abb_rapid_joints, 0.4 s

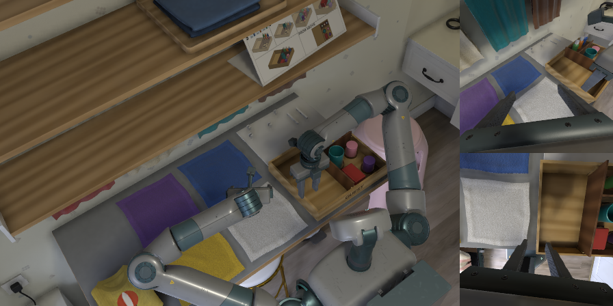R joints 123 34 -92 127 -57 87 -82, 401 -115 134, -1 0 -100, -11 -99 0, 48. L joints 115 43 -72 137 -90 80 -114, 481 74 223, 55 -40 -73, -58 -81 1, 112. Torso joints 548. Base. Camera -320 573 1588, 55 -30 -78, -57 -82 -8
T_ROB_R: MoveAbsJ [123.4,34.3,-91.6,127.3,-57.4,87.2,-82.1], vmax, fine, tool0;
T_ROB_R: g_MoveTo 47.6;
T_ROB_L: MoveAbsJ [115.4,42.5,-71.8,136.9,-90.0,79.5,-114.2], vmax, fine, tool0;
T_ROB_L: g_MoveTo 112.4;
Set_torso [547.9];
Set_base [0.0,0.0,0.0];

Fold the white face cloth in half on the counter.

T_ROB_R: MoveAbsJ [122.0,30.9,-91.4,128.4,-58.8,85.0,-80.2], vmax, fine, tool0;
T_ROB_L: MoveAbsJ [114.5,36.0,-76.6,127.5,-86.5,84.7,-111.5], vmax, fine, tool0;
T_ROB_L: g_MoveTo 100.5;
Set_base [0.1,0.1,0.0];
